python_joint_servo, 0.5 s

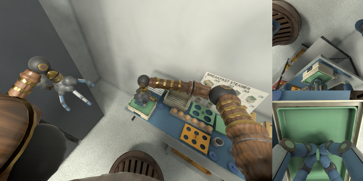R joints 19 69 -101 101 67 -84 -29, 563 68 913, 1 -1 -100, -41 91 -1, 11, tips 0 -16 175, 14 1 176, 1 15 176, -15 0 175. L joints -74 -62 98 130 84 -103 -93, 419 478 1094, 9 -26 -96, 44 88 -20, 195, tips 0 110 179, 110 0 179, 0 -110 179, -110 0 179. Torso joints 449. Base. Camera 109 20 1686, 59 13 -79, 22 -98 0
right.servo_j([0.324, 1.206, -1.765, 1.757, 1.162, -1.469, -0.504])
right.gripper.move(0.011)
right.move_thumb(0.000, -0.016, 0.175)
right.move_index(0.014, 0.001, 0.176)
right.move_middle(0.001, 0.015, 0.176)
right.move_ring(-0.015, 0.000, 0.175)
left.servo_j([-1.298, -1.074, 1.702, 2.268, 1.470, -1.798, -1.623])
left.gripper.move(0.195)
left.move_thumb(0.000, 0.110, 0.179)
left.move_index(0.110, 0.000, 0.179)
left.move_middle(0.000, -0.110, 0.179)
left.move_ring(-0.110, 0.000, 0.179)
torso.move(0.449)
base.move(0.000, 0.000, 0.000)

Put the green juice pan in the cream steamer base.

right.servo_j([0.330, 1.191, -1.781, 1.737, 1.161, -1.438, -0.514])
right.gripper.move(0.000)
right.move_thumb(0.001, -0.006, 0.170)
right.move_index(0.003, -0.011, 0.169)
right.move_middle(-0.007, 0.003, 0.169)
right.move_ring(-0.003, 0.009, 0.168)
left.servo_j([-1.296, -1.071, 1.698, 2.267, 1.466, -1.797, -1.626])
torso.move(0.451)
